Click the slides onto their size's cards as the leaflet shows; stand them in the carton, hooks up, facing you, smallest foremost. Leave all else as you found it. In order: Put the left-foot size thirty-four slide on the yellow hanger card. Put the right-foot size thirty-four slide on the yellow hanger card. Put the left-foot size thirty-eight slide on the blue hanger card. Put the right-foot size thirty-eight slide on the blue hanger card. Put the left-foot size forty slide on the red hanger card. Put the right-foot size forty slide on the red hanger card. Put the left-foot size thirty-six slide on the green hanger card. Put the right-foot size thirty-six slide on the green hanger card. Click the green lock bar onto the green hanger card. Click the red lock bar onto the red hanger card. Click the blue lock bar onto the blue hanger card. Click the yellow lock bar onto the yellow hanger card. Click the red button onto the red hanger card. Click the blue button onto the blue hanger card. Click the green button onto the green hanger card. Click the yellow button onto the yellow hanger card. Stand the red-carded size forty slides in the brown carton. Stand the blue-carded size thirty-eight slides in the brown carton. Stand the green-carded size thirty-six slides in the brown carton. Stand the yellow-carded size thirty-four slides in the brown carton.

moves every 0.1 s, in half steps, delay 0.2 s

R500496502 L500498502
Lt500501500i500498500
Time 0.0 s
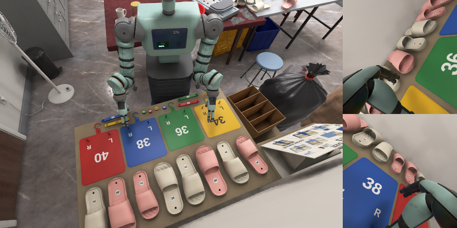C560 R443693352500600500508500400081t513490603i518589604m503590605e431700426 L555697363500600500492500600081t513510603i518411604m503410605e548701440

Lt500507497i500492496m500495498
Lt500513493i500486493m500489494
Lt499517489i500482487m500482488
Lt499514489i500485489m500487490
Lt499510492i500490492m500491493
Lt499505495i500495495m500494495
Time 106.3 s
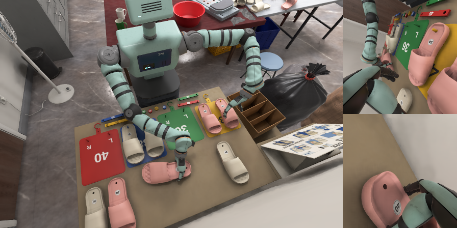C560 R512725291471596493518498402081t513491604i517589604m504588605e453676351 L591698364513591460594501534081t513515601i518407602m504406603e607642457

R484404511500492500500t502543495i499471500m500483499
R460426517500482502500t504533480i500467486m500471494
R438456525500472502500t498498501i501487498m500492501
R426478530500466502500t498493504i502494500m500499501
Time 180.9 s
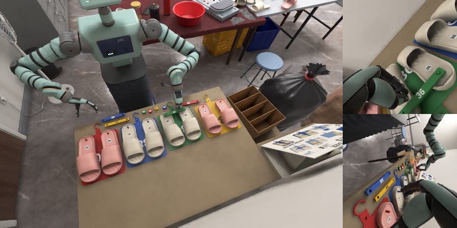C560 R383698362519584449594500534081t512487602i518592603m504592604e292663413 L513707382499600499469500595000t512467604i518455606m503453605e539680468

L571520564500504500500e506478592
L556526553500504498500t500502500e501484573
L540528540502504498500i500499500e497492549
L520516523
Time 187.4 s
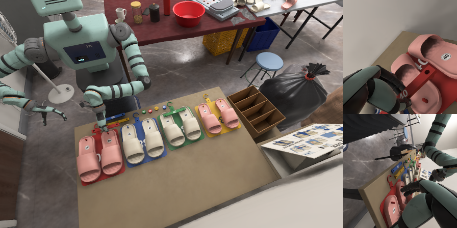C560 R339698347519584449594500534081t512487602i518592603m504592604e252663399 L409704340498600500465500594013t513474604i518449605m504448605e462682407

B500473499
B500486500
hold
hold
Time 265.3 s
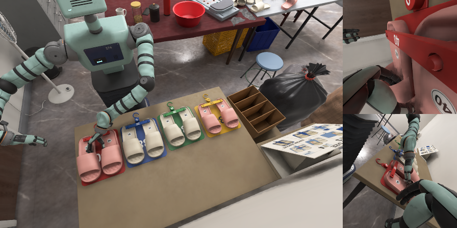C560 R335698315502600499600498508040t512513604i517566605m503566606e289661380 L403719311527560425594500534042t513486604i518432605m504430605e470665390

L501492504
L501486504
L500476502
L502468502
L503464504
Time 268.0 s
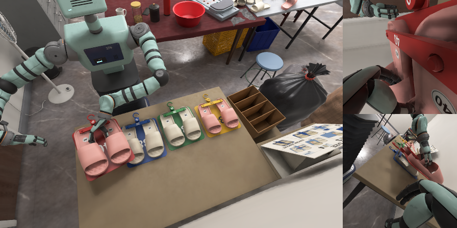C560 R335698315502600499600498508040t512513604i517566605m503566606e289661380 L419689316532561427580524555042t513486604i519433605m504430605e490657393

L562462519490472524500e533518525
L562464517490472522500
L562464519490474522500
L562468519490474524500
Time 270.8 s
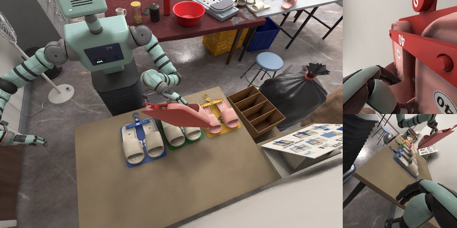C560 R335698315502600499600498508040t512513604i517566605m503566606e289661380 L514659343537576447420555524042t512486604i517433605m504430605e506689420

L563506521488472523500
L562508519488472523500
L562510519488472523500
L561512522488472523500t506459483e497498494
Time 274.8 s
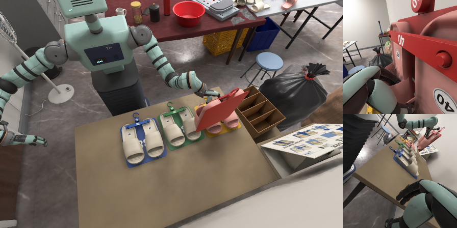C560 R335698315502600499600498508040t512513604i517566605m503566606e289661380 L558670355528580447411500454042t512486604i516432605m503430605e503688417

B501503500
B501504500
B501506500
B501507500
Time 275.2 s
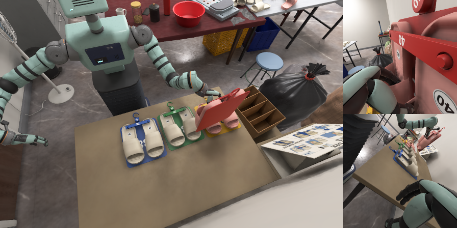C560 R336698315502600499600498508040t512513604i517566605m503566606e290661380 L559670355528580447411500454042t511486604i516432605m503430605e504688417

B500507500
B500507500
B501508500
B501509500
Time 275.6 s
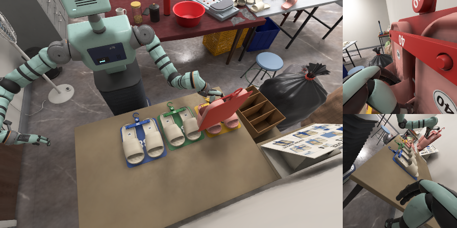C560 R339698316502600499600498508040t512513604i517566605m503566606e293661380 L562670356528580447411500454042t511486604i516432605m503430605e507688418

B501509500
B502510500
B502510500
B501510500
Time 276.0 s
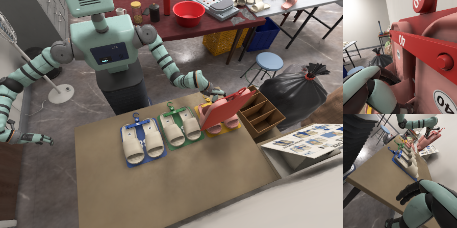C560 R343698317502600499600498508040t512513604i517566605m503566606e297661381 L566670357528580447411500454042t511486604i516432605m503430605e511688419

B501511500
B501511500
B501510500
B501510500
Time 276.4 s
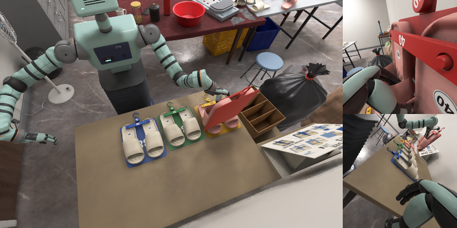C560 R347698318502600499600498508040t512513604i517566605m503566606e301661382 L571670358528580447411500454042t511486604i516432605m503430605e515688420

B501510500
B501510501
B501510501
B501509500
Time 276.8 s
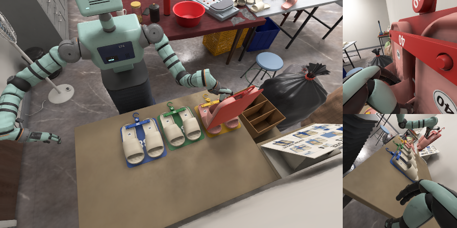C560 R352698319502600499600498508040t512513604i517566605m503566606e306661383 L575670359528580447411500454042t511486604i516432605m503430605e520688421

B501508500
B501508500
B501507500
B501506500
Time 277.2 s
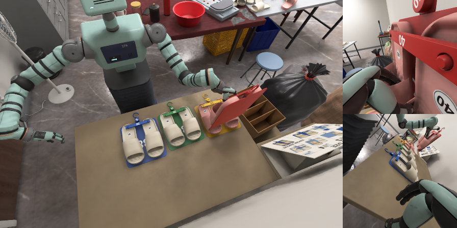C560 R356698319502600499600498509040t512513604i517566605m503566606e310661384 L579670360528580447411500454042t511486604i516432605m503430605e524688422

B501506500
B501505500
B500504500
Lt506459483
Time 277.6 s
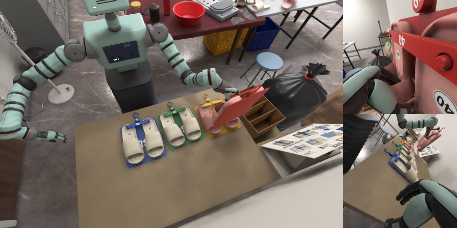C560 R358698320502600499600498509040t512513604i517566605m503566606e313661384 L582670361528580447411500454042t511486604i516432605m503430605e527688422

B500502500
hold
hold
Li501529492 B501501500
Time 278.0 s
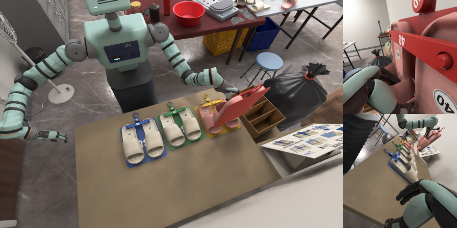C560 R359698320502600499600498509040t512513604i517566605m503566606e314661385 L583670361528580447411500454042t512486604i516432605m503430605e528688423

B501502500
Lt505459483 B500503500
B500504500
B501504500
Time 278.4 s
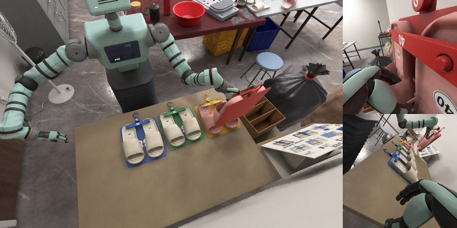C560 R360698320502600499600498509040t512513604i517566605m503566606e315661385 L583670361528580447411500454042t512486604i519433605m503430605e529688423

B501505500
B500507500
B501507500
B501508500
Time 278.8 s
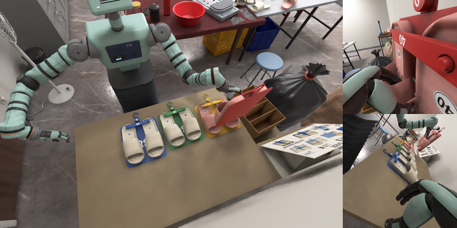C560 R362698321502600499600498509040t512513604i517566605m503566606e317661385 L585670361528580447411500454042t512486604i519433605m503430605e531688423

Lt506459483 B501509500
B501509500
B501509500
B501510500
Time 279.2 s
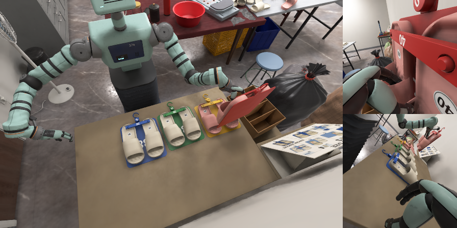C560 R366698322502600499600498509040t512513604i517566605m503566606e320661386 L589670362528580447411500454042t512486604i519433605m503430605e534688424

B501510500
B501510500
B501510500
B501511500
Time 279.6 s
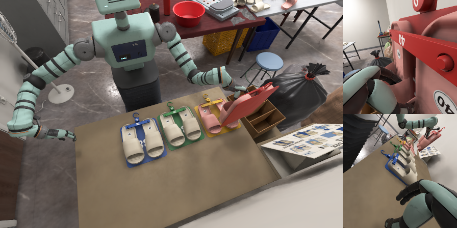C560 R370698322502600499600498509040t512513604i517566605m503566606e324661387 L593670363528580447411500454042t512486604i519433605m503430605e538688425

B502511500
B502510500
B501510500
B501510500
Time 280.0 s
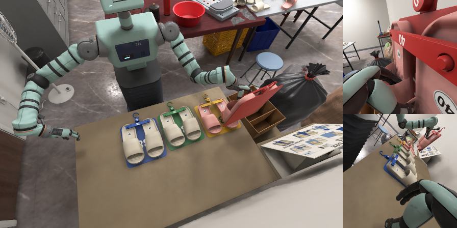C560 R375698324502600499600498509040t512513604i517566605m503566606e329661388 L598670364528580447411500454042t512486604i519433605m503430605e543688426

B501509500
Lt506459483 B501509501
B501509501
Li498529492 B501508500
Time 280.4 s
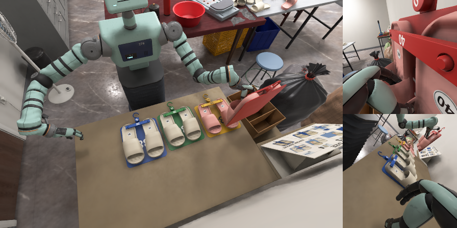C560 R379698324502600499600498509040t512513604i517566605m503566606e333661389 L602670365528580447411500454042t512486604i519433605m503430605e547688427

B501507500
B501506500
B500505500
B500505500
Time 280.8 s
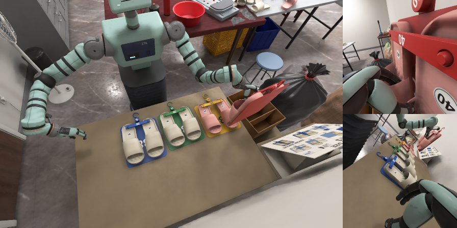C560 R383698325502600499600498509040t512513604i517566605m503566606e337661389 L606670366528580447411500454042t513486604i517432605m503430605e551688428

B501504500
B501503500
hold
hold
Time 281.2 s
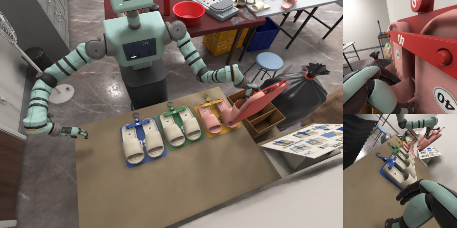C560 R384698326502600499600498509040t512513604i517566605m503566606e339661390 L608670367528580447411500454042t513486604i517432605m503430605e553688428

hold
B500501500
Lt504459483 B500502500
B500503500
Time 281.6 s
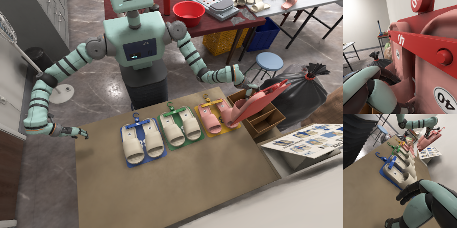C560 R384698325502600499600498509040t512513604i517566605m503566606e339661390 L608670366528580447411500454042t513486604i517432605m503430605e553688428

B500504500
B501505500
B501506500
B501507500
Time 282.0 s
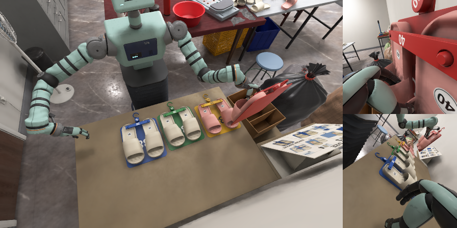C560 R386698326502600499600498509040t512513604i517566605m503566606e340661390 L609670367528580447411500454042t513486604i517432605m503430605e554688429

B501507500
B501508500
B501508500
B501509500
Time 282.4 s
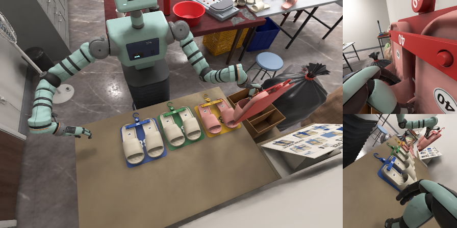C560 R389698326502600499600498509040t512513604i517566605m503566606e343661391 L612670367528580447411500454042t513486604i517432605m503430605e557688429

B501510500
B501510500
B501510500
B501510500
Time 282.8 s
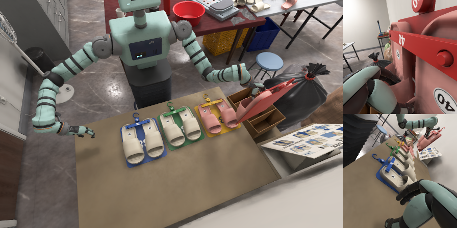C560 R393698327502600499600498509040t512513604i517566605m503566606e347661392 L616670368528580447411500454042t513486604i517432605m503430605e561688430

Lt504459483 B501510500
B501511500
B501511500
B501510500
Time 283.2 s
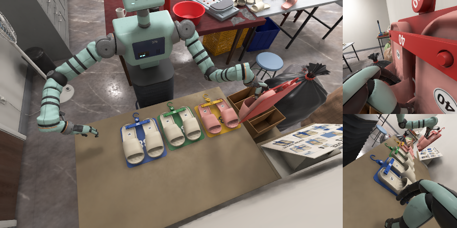C560 R397698328502600499600498509040t512513604i517566605m503566606e351661393 L621670369528580447411500454042t512486604i517432605m503430605e565688431

B501510500
B501510500
B501509500
B501508500
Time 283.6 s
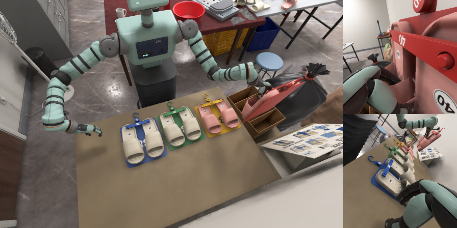C560 R402698330502600499600498509040t512513604i517566605m503566606e356661394 L625670370528580447411500454042t512486604i517432605m503430605e570688432

B501508500
B501508500
B501507500
B501506501
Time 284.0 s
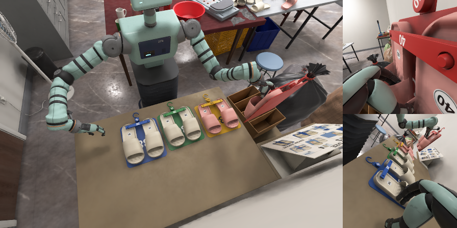C560 R406698330502600499600498509040t512513604i517566605m503566606e360661395 L629670371528580447411500454042t512486604i517432605m503430605e574688433

B501505501
B501504500
B500503500
B500502500
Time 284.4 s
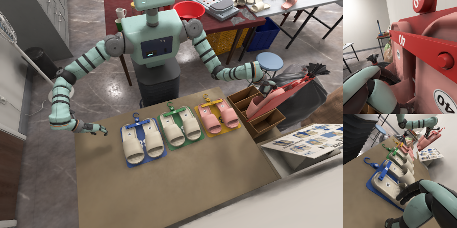C560 R409698331502600499600498509040t512513604i517566605m503566606e363661395 L632670372528580447411500454042t512486604i517432605m503430605e577688434

hold
hold
B500501500
B500502500
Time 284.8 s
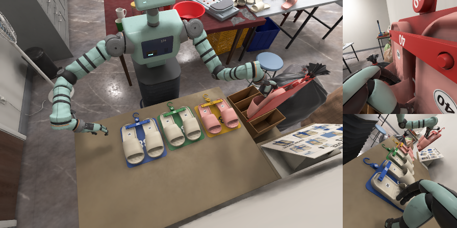C560 R409698331502600499600498509040t512513604i517566605m503566606e364661395 L632670372528580447411500454042t512486604i517432605m503430605e577688434

B500503500
B501503500
B501504500
B500506500
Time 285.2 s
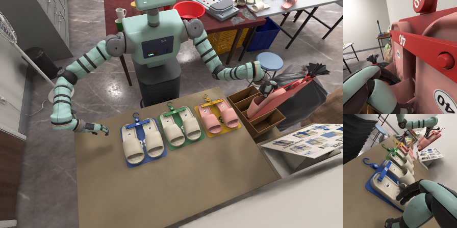C560 R410698331502600499600498509040t512513604i517566605m503566606e364661396 L633670372528580447411500454042t512486604i517432605m503430605e578688434

B500506500
B501507500
B501508500
B501508500
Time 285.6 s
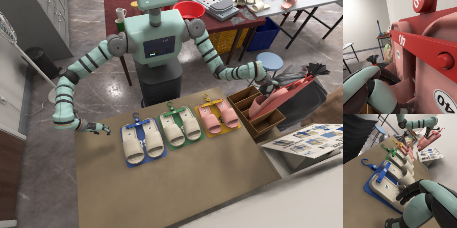C560 R412698332502600499600498509040t512513604i517566605m503566606e366661396 L636670373528580447411500454042t512486604i517432605m503430605e580688434

B501509500
B501509500
B501509500
B501510500
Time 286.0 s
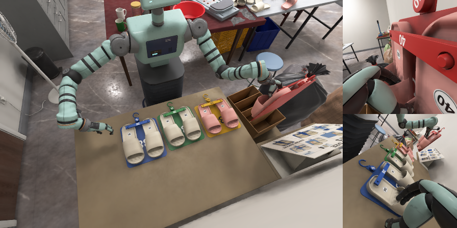C560 R416698332502600499600498509040t512513604i517566605m503566606e370661397 L639670374528580447411500454042t512486604i517432605m503430605e584688435

B502511500
B502511500
B501510500
B501510500
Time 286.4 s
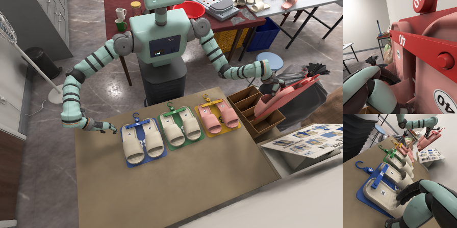C560 R420698333502600499600498509040t512513604i517566605m503566606e374661398 L644670375528580447411500454042t512486604i517432605m503430605e588688436

B501511500
B501510500
B501510500
B501510500
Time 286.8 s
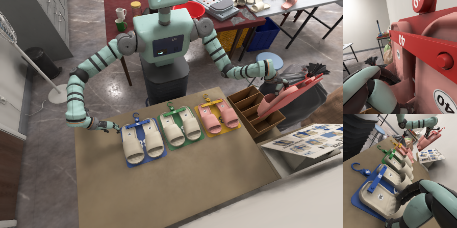C560 R425698334502600499600498509040t512513604i517566605m503566606e379661399 L648670376528580447411500454042t512486604i517432605m503430605e593688437

B501509500
B501508500
B501508500
B501507500
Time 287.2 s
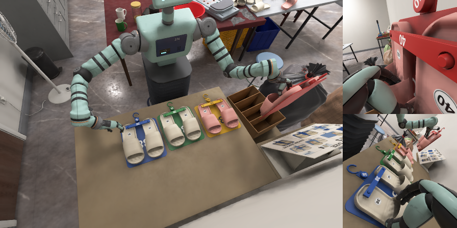C560 R429698335502600499600498509040t512513604i517566605m503566606e383661400 L652670377528580447411500454042t512486604i517432605m503430605e597688438

B501506500
B501505501
B500505500
B500504500
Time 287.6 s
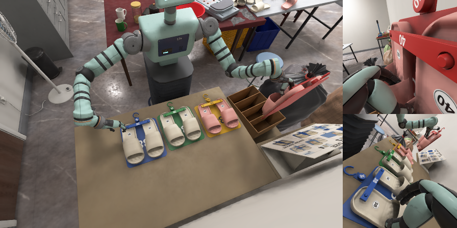C560 R432698336502600499600498509040t512513604i517566605m503566606e386661400 L655670377528580447411500454042t512486604i517432605m503430605e600688439

B501503500
hold
hold
B500501500
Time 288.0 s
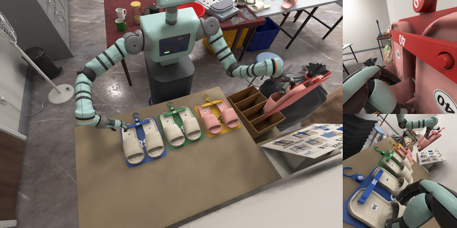C560 R434698336502600499600498509040t512513604i517566605m503566606e388661401 L657670378528580447411500454042t512486604i517432605m503430605e602688439

B500502500
B500503500
B500505500
B501507500
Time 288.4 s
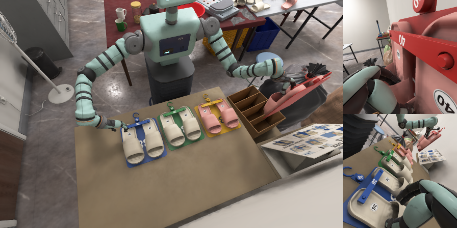C560 R434698336502600499600498509040t512513604i517566605m503566606e389661401 L657670378528580447411501454042t512486604i517432605m503430605e602688439

B501508500
B501508500
B501509500
B501510500
